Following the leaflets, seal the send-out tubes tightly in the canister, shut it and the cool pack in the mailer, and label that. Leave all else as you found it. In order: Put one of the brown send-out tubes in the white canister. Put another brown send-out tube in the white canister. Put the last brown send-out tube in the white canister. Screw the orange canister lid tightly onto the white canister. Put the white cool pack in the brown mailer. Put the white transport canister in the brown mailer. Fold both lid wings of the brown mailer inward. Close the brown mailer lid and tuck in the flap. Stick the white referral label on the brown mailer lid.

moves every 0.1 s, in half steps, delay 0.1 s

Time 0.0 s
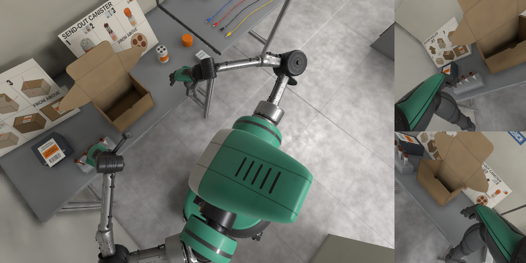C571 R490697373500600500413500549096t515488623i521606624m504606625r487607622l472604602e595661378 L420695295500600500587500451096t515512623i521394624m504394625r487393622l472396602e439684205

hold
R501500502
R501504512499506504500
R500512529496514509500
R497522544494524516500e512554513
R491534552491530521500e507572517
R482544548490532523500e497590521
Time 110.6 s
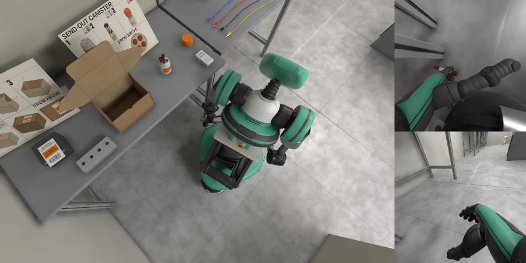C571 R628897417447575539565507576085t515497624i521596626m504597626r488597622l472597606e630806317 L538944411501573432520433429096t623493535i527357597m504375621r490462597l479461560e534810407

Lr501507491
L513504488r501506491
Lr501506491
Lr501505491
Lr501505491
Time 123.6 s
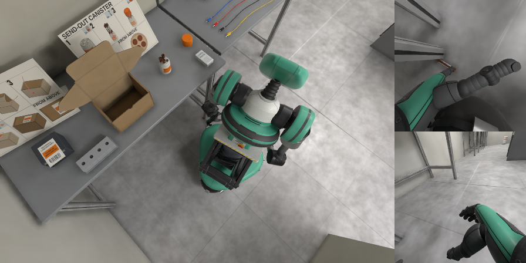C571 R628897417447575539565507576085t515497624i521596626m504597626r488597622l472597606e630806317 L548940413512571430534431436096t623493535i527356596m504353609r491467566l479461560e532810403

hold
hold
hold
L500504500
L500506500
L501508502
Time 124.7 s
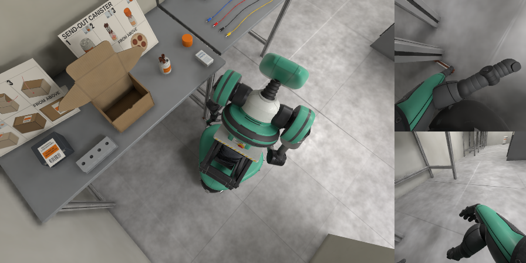C571 R628897417447575539565507576085t515497624i521596626m504597626r488597622l472597606e630806317 L548943413511571431534431436096t623493535i529353593m504353609r491467566l479461560e539811408

Li497496494
Li496496494m502499498
Li496496494m503498498
Li498500499m503498498
Li501503504m502499500
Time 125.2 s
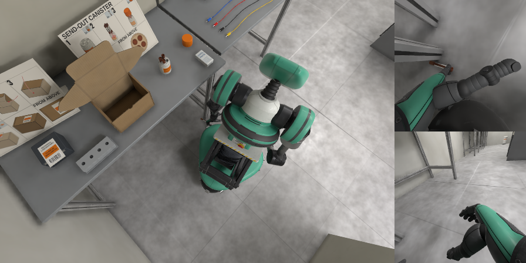C571 R628897417447575539565507576085t515497624i521596626m504597626r488597622l472597606e630806317 L548943413512571430534431436096t623493535i525349586m505353607r491467566l479461560e539811409

Li503505507m501502503
Li504505506m501503504
Li504503503m500501502
Li502498497m500499499
Li498496494m500496496
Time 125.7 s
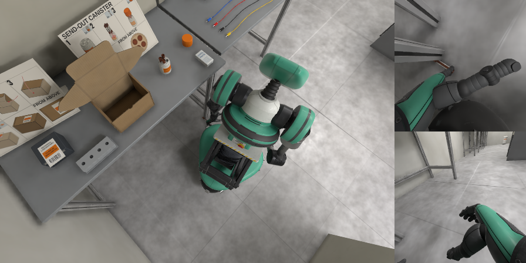C571 R628897417447575539565507576085t515497624i521596626m504597626r488597622l472597606e630806317 L548943413511571431534432435096t623493535i531355596m504355611r491467566l479461560e539811409

Li494496494m500496495
Li491496494m500496494
Li490496494m501496494
Li491496494m503497496
Li494497494m506498499
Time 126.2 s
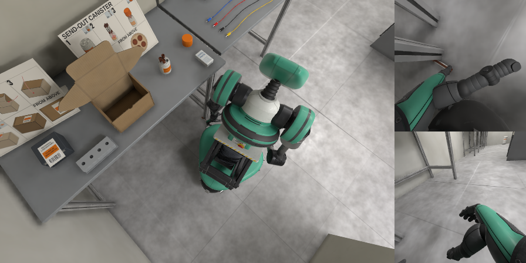C571 R628897417447575539565507576085t515497624i521596626m504597626r488597622l472597606e630806317 L548943413511571430534431436096t623493535i523350587m501351605r491467566l479461560e539811409

Li499500499m509504506
Li505502503m511504505
Li509503504m511505505
Li510503504m507502502
Li509503503m502498498
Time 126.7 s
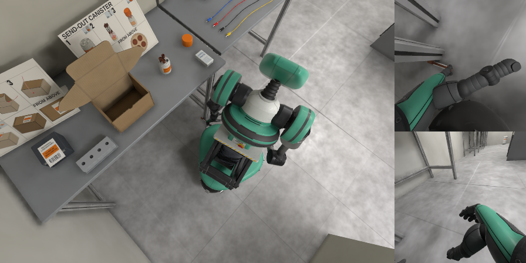C571 R628897417447575539565507576085t515497624i521596626m504597626r488597622l472597606e630806317 L548943414511571431534432435096t623493535i532352591m511358613r491467566l479461560e539811409

Li502501501m494493493
Li494499499m489495495
Li490496495m489496494
Li493498497m496500499
Li498499498m502501501
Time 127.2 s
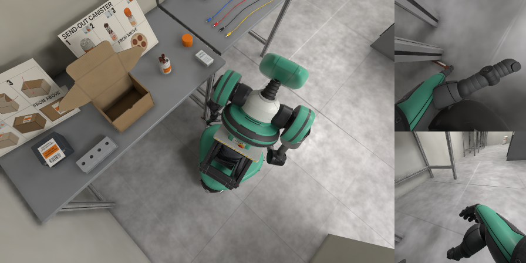C571 R628897417447575539565507576085t515497624i521596626m504597626r488597622l472597606e630806317 L548943413511571430534431436096t623493535i526353593m500352606r491467566l479461560e539811409

Li500500499m504501502
Li501498498
Li501496494m503501501
Lm504501501
Li500501500m501500501
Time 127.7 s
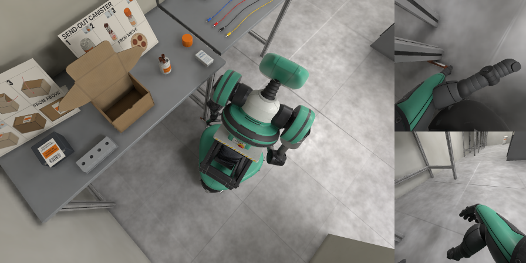C571 R628897417447575539565507576085t515497624i521596626m504597626r488597622l472597606e630806317 L548943413512571430534431436096t623493535i527352592m504353608r491467566l479461560e539811409

Li499504505m499500500
Li499504505
Li500503504
Li500501502
hold
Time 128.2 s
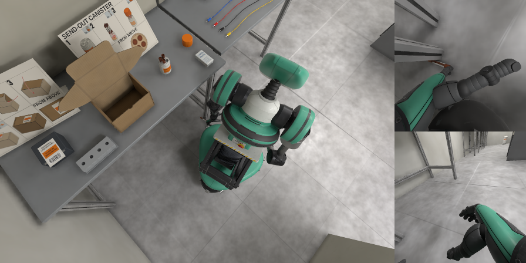C571 R628897417447575539565507576085t515497624i521596626m504597626r488597622l472597606e630806317 L548943413512571430534431436096t623493535i527356596m504354609r491467566l479461560e539811409

hold
hold
L500498500
L500490500
L500480500500498500500
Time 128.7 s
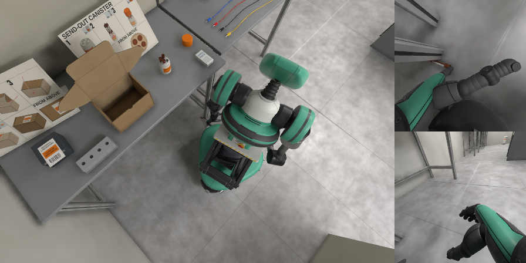C571 R628897417447575539565507576085t515497624i521596626m504597626r488597622l472597606e630806317 L548942413511571430534431436096t623493535i527356597m504354609r491467566l479461560e537811407

L498478509504488499500
L497482519507478496500
L495492528509468494500
L494498533511466493500
L493500535511464493500
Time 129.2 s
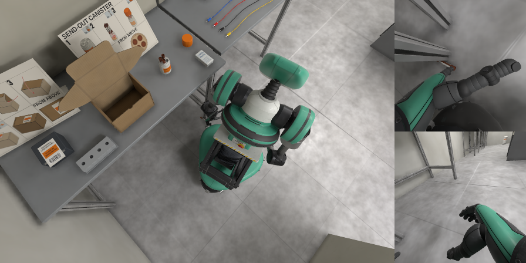C571 R628897417447575539565507576085t515497624i521596626m504597626r488597622l472597606e630806317 L548939418526574438544434439096t623493535i527356597m504354609r491467566l479461560e529810402

L494500531511468495500
L497504519507478496500
L500508506
L501510502500498500500
L500510500
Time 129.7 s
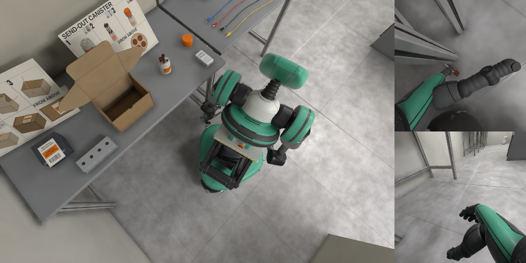C571 R628897417447575539565507576085t515497624i521596626m504597626r488597622l472597606e630806317 L547940423538576447551435444096t623493535i527356597m504354609r491467566l479461560e529810403

L502512501
L500512500
L502512499
L501510498
L505506497
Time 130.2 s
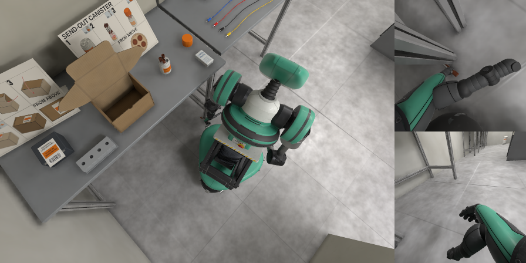C571 R628897417447575539565507576085t515497624i521596626m504597626r488597622l472597606e630806317 L548943423538576447551435444096t623493535i527356597m504354609r491467566l479461560e535810408

L508502492
L511500489i500500499
L513500488i500499497
L514498490
L514498490i499500500
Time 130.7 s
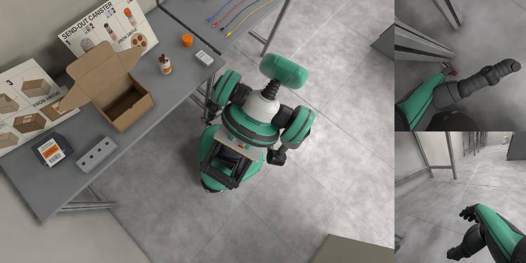C571 R628897417447575539565507576085t515497624i521596626m504597626r488597622l472597606e630806317 L550944421537576447551435444096t623493535i527356595m504354608r491467566l479461560e537811409

L513500488i500501502
L514500490
L514500490i500502503
L512498491i500504505
L514498490
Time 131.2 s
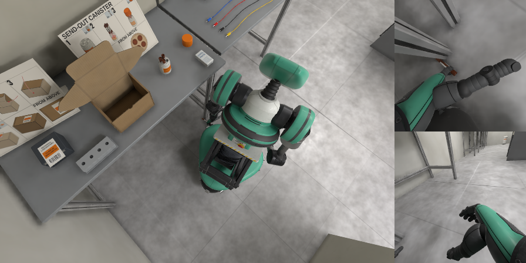C571 R628897417447575539565507576085t515497624i521596626m504597626r488597622l472597606e630806317 L554944418537576447552435444096t623493535i527357597m504354609r491467566l479461560e537811405

L512500491i499503504m501499500
L508500492i499501502
Li498499499
L501500498i498498497m502501500
Li498496495m502500499
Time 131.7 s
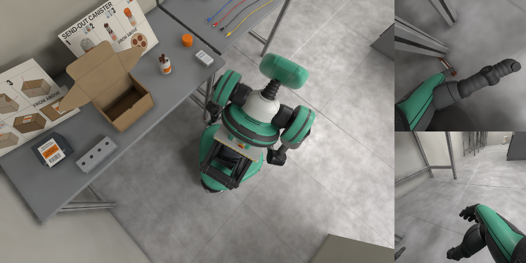C571 R628897417447575539565507576085t515497624i521596626m504597626r488597622l472597606e630806317 L555944417537576447552436444096t623493535i527358599m504353608r491467566l479461560e538811404

Lm503499498
Li499496495m503500499
Li500496494m503502501
Lm503503503
Li501497494m502504505
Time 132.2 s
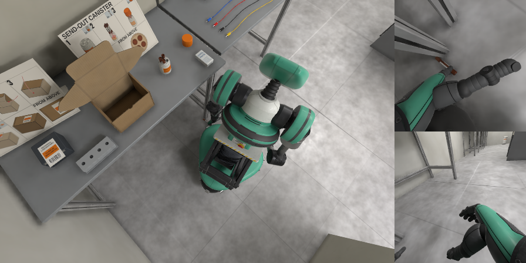C571 R628897417447575539565507576085t515497624i521596626m504597626r488597622l472597606e630806317 L556944417537576447551435444096t623493535i527353593m506353608r491467566l479461560e538811405

Lm500504505
Li502497494m498504505 B500499500
Li501498497m498499499 B499493500
L500498500i500499500m498497497 B498483500
Li499501501m499496495 B497478500
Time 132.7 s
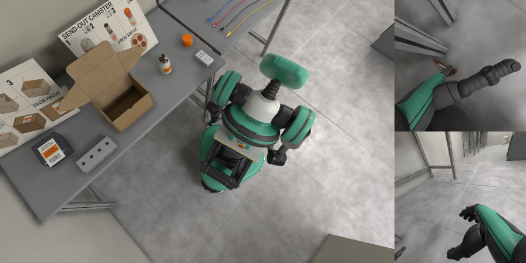C571 R630897416447576539565507576085t515497624i521596626m504597626r488597622l472597606e632806315 L558944415537576447551435444096t623493535i528352591m504355610r491467566l479461560e540811403

Li499503504m500496495 B498484500
Li499505506m500499498 B501491500
Li499504504m500500501 B506492500
Li499504505m501502503 B509489500
Li499504505m504503504
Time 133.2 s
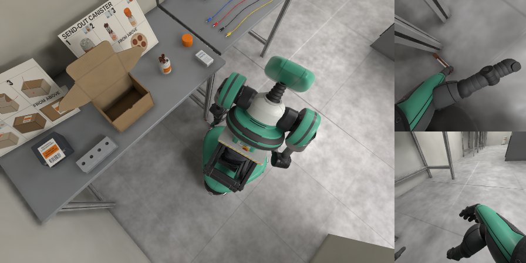C571 R636897413447575539565507576085t515497624i521596626m504597626r488597622l472597606e639806313 L564944413537576447552435444096t623493535i527357596m502353608r491467566l479461560e546811400

Li498504505m506503503
Lm507501501
Li497501501m507499498
Li495498498m507496494
Li493497496
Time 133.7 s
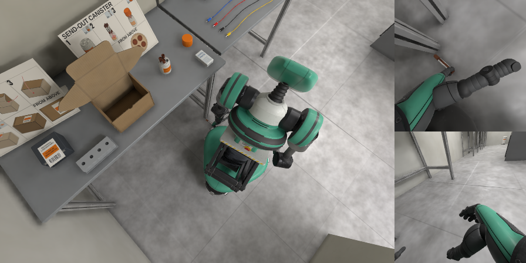C571 R637897413447575539565507576085t515497624i521596626m504597626r488597622l472597606e639806313 L565944413537576447552436444096t623493535i529358598m505355610r491467566l479461560e547811400

Li491496495m506494493
Li490497495m506494494
Li489500499m505497498
Li490504504m505502503
Li492507508m506504505
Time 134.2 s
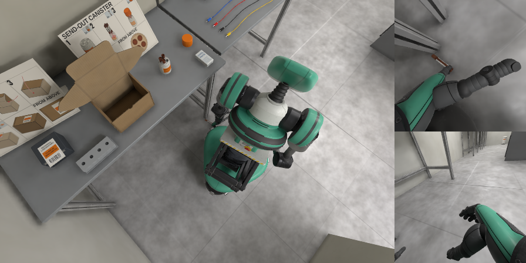C571 R637897413447575539565507576085t515497624i521596626m504597626r488597622l472597606e639806313 L565944413537576447551435444096t623493535i524353592m503351606r491467566l479461560e547811400

Li496507508m507505506
Li499507508m508505505
Li502506508m509503503
Li504506507m509498497
Li503507507m507496495
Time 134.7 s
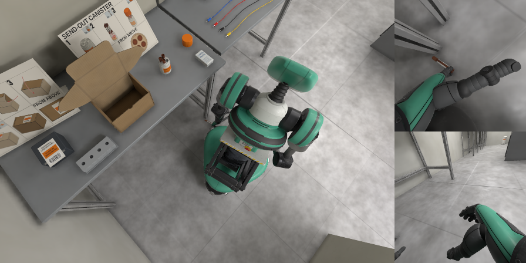C571 R637897413447575539565507576085t515497624i521596626m504597626r488597622l472597606e639806313 L564944414537577448552437443096t623493535i528356597m507357613r491467566l479461560e547811400

Li501504504m503495495
Li496503503m499496495
L504494499i491502502m496496494
L501490498i489501501m494496494
L499486498i490500499m495494493
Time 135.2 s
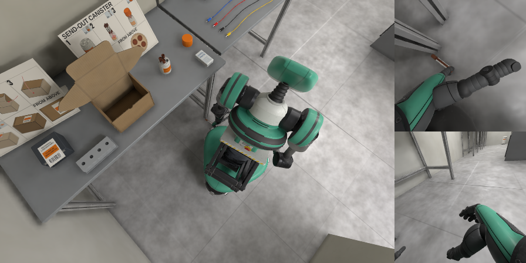C571 R637897413447575539565507576085t515497624i521596626m504597626r488597622l472597606e639806313 L565943413537576447552436443096t623493535i525358599m502353607r491467566l479461560e545811399

L500482500i493498497m498496497
L493482506i501498497m502501502
L484482509i506498499m503503504
L475488513502498499500i507500500m503503504
L471494516
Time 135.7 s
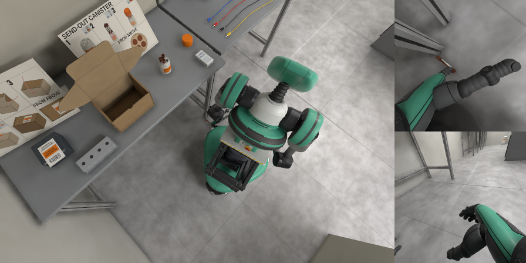C571 R637897413447575539565507576085t515497624i521596626m504597626r488597622l472597606e639806313 L563939414537576447552435444096t623493535i523356596m503352607r491467566l479461560e540810395

L466500520504496499500
L466502521504496499500
L466502520504496499500
L468502521502496499500
L477500515
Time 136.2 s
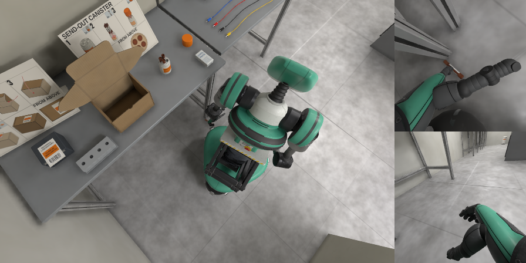C571 R637897413447575539565507576085t515497624i521596626m504597626r488597622l472597606e639806313 L554940420540577451553437444096t623493535i526357596m504353608r491467566l479461560e535809397

L491500506502498499500
hold
hold
hold
L499506502499502502500
L496510507497504503500
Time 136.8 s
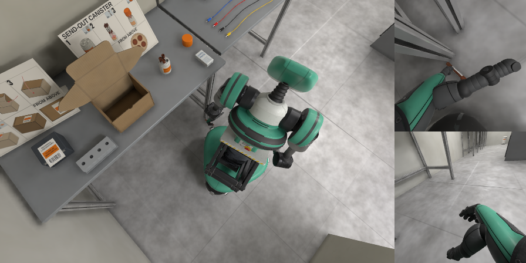C571 R637897413447575539565507576085t515497624i521596626m504597626r488597622l472597606e639806313 L553940421540578451553437444096t623493535i526357596m504353608r491467566l479461560e536809398

L498512507499504502500
L499510502
L502510499
L500510500
L501510502
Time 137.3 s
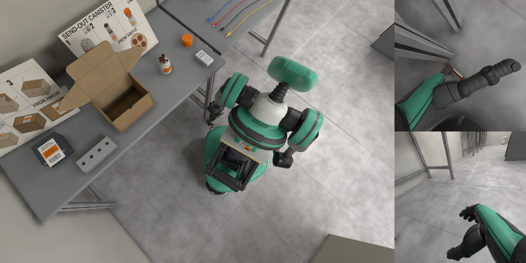C571 R637897413447575539565507576085t515497624i521596626m504597626r488597622l472597606e639806313 L552943422538578450553437443096t623493535i526357596m504353608r491467566l479461560e542810404

L500510500
L505506497
L510502491
L510500491
L512498492
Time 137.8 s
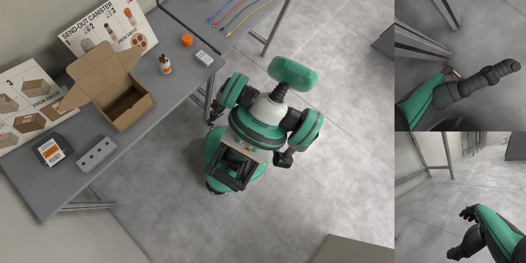C571 R637897413447575539565507576085t515497624i521596626m504597626r488597622l472597606e639806313 L553944421538578450553437443096t623493535i526357596m504353608r491467566l479461560e546810406

L512498491
L510500491
L507500494
hold
Li500500501
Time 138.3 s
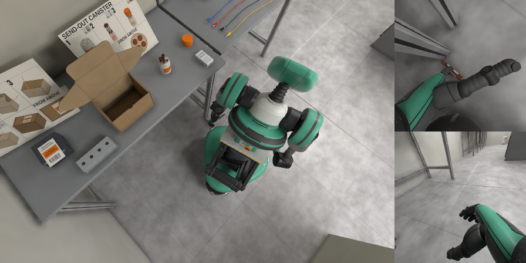C571 R637897413447575539565507576085t515497624i521596626m504597626r488597622l472597606e639806313 L556944419538578450553437443096t623493535i526357596m504353608r491467566l479461560e545810404

hold
hold
Li501500500
L500500500498500501500
L502500501496502499500
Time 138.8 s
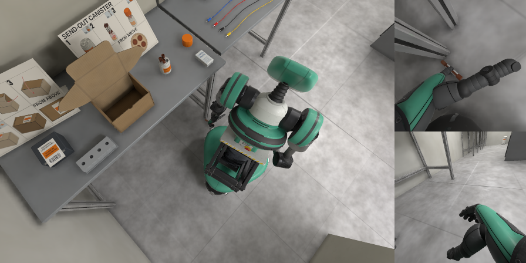C571 R637897413447575539565507576085t515497624i521596626m504597626r488597622l472597606e639806313 L556944419538578450553437443096t623493535i527357597m504353608r491467566l479461560e545810404

L506500500493502498500
L510500497
L511498493
L510498491i499501501m501501500
L510500491i498501501m502501501
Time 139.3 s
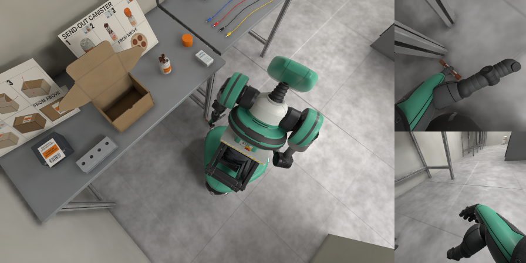C571 R637897413447575539565507576085t515497624i521596626m504597626r488597622l472597606e639806313 L557944418538576447552435445096t623493535i527356596m503353608r491467566l479461560e547810406

L512500492m501500500
L509500494i499500500
Lm502500500
Li499501501m503500501
L502498499i499502502
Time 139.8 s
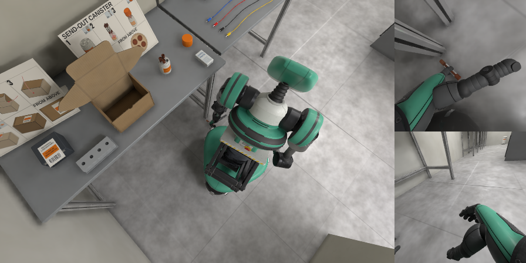C571 R637897413447575539565507576085t515497624i521596626m504597626r488597622l472597606e639806313 L559944417538576447552435444096t623493535i527356596m504353608r491467566l479461560e548811405

Li499503503m503501501
Li500504505m503500499
Li499504505m503497496
Lm502496495
Li498500501m501496495
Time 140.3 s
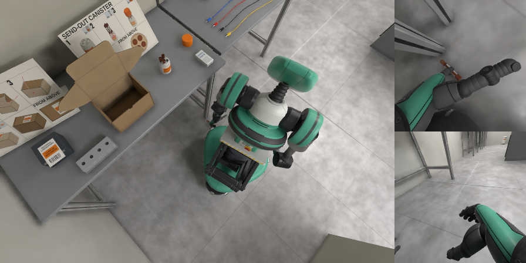C571 R637897413447575539565507576085t515497624i521596626m504597626r488597622l472597606e639806313 L559944417538576447552435444096t623493535i528359599m505353608r491467566l479461560e547811405

Li497498498
Li495496495m501498498
Li495496494m501500501
Li495496494m501504506
Li497497495m502504506
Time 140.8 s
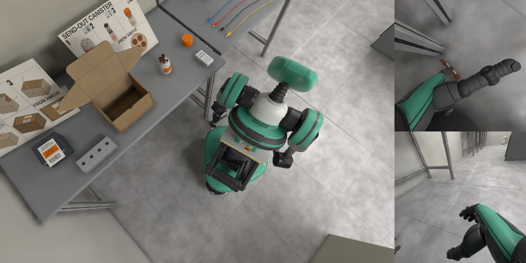C571 R637897413447575539565507576085t515497624i521596626m504597626r488597622l472597606e639806313 L560944417538576447552435445096t623493535i525355595m503350605r491467566l479461560e547811405

L500500500i499500499m503507507
Li502503504m504505504
Li505504506m504497496
L504500499500504500500i507504505m504496495
L507498502499508498500i506504505m504496494
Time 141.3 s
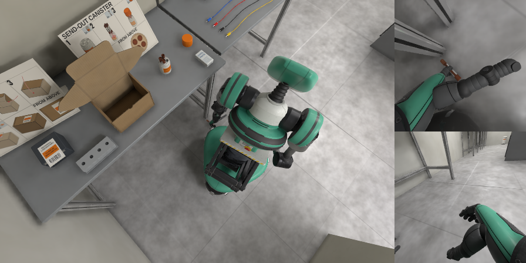C571 R637897413447575539565507576085t515497624i521596626m504597626r488597622l472597606e639806313 L559944417538576447553436444096t623493535i528356596m505354610r491467566l479461560e548811405

L508498506499510498500i502503504m503496494
L505498505500510500500i496502503m499498497
L503498503500506500500i490500500m495500501
Li490496494m493504506
Li490496494m494504505
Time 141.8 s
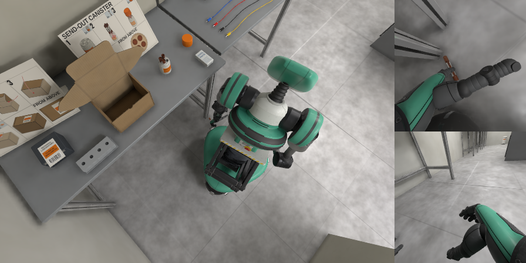C571 R637897413447575539565507576085t515497624i521596626m504597626r488597622l472597606e639806313 L560944418534576445549436441096t623493535i526359600m503350605r491467566l479461560e548810406

Li493496493m499505506
Li498496494m505506506
Li505497497m511505505
Li510503505m511499499
Li510504506m511496494
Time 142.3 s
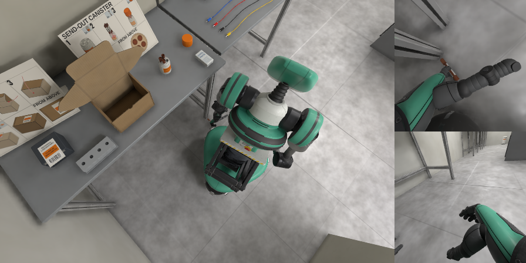C571 R637897413447575539565507576085t515497624i521596626m504597626r488597622l472597606e639806313 L560944418534576445549436441096t623493535i522353591m503357613r491467566l479461560e548810406

Li510505506m507496495
Li504505506m501496494
Li497505506m493494494
Li489503504m489495494
Li490497497m492500500
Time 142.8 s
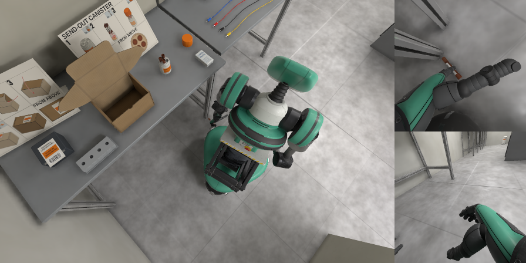C571 R637897413447575539565507576085t515497624i521596626m504597626r488597622l472597606e639806313 L560944418534576445549436441096t623493535i532360601m507350605r491467566l479461560e548810406

Li493497496m498503504
Li496496494m502504505
Li499496494m506504506
Li501496493m509506506
Li503497496m510507507
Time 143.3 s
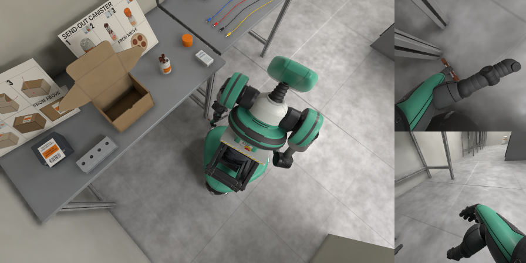C571 R637897413447575539565507576085t515497624i521596626m504597626r488597622l472597606e639806313 L560944418534576445549436441096t623493535i525355594m503352608r491467566l479461560e548810406

L502494499i505501501m509505504
L500486500i505504505m500499498
L499480498i502504505m494495495
L503474497i498503504e449494466
L504466493i497501502m496498498
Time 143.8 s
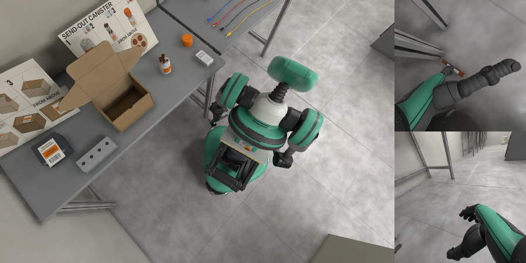C571 R637897413447575539565507576085t515497624i521596626m504597626r488597622l472597606e639806313 L560941418534576445549436441096t623493535i530357597m507354610r491467566l479461560e540810399

L507456488i497499500
L508452485m499500500
L508452485
L507456488
L507462488
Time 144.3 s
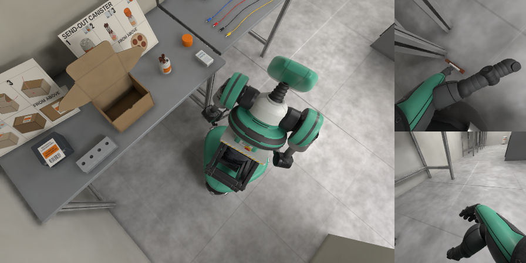C571 R637897413447575539565507576085t515497624i521596626m504597626r488597622l472597606e640806313 L562932415534576445549436441096t623493535i527357597m504353609r491467566l479461560e529807390

L504476493
hold
hold
L500500500
hold
Li498506506m500510508
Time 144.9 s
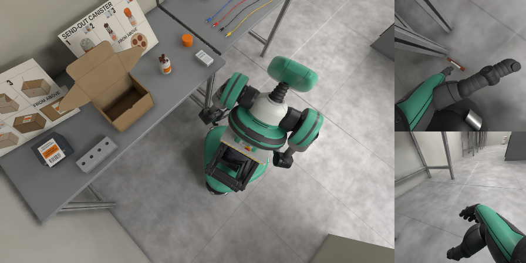C571 R637897413447575539565507576085t515497624i521596626m504597626r488597622l472597606e640806313 L563927413534576445549436441096t623493535i527357597m504353609r491467566l479461560e525805386

Li497504505m500511508
Li497506506m500509507
Li499511509m500506503
Li501511509m500505502
Li504512508
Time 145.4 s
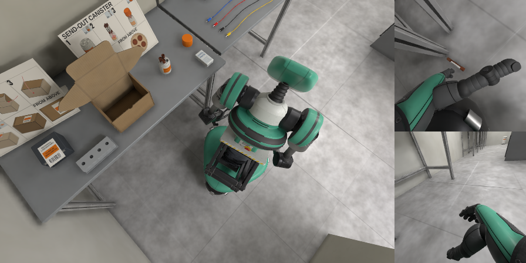C571 R637897413447575539565507576085t515497624i521596626m504597626r488597622l472597606e640806313 L563927413534576445549435441096t623493535i524368608m504366618r491467566l479461560e525805386

Li505513508m500503501
Li504513507
Li502513506
Li500514505
Li499514504
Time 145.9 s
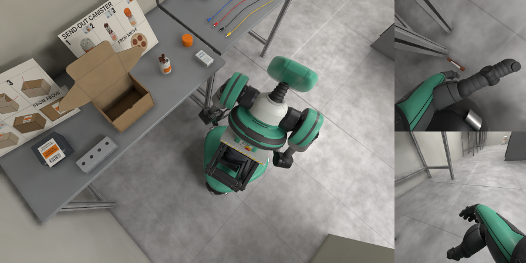C571 R637897413447575539565507576085t515497624i521596626m504597626r488597622l472597606e640806313 L563927413534576445549435441096t623493535i529388619m504370619r491467566l479461560e525805386

Li498514503
Li498514502
Li498514501
Li498514501 B502492500
Li498514500 B506479500
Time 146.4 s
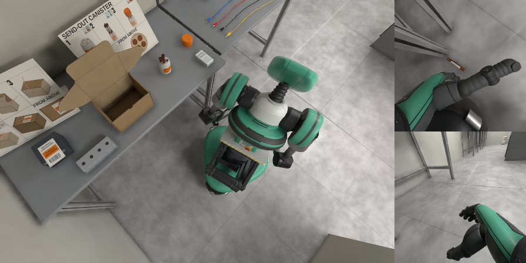C571 R637897413447575539565507576085t515497624i521596626m504597626r488597622l472597606e640806313 L563927413534576445549435441088t623493535i526411623m504370619r491467566l479461560e526805386

Li498514499 B510466500
Li498513498 B510464500
Li499513497 B507473500
Li499513496
Li499512496
